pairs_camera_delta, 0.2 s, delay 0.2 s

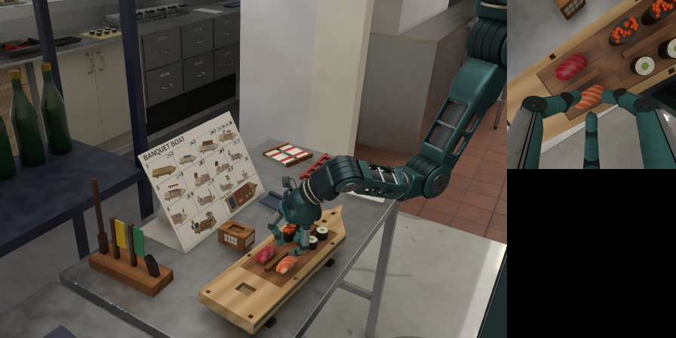R 92 179 1158, -14 80 59, 97 22 -6, 33, tips 0 -25 152, 21 12 152, -21 12 152. Base. Camera 831, 2 -89 -46

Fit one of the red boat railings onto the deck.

position x=+5 y=-29 z=+32 rotation rx=-16.6 ry=+21.9 rz=+13.0 grip=-8 thumb thumb_x=+0 thumb_y=+4 thumb_z=-1 index index_x=-4 index_y=-3 index_z=-2 middle middle_x=+5 middle_y=-3 middle_z=-1 | base forward=+0 left=+0 turn_left=+0.0
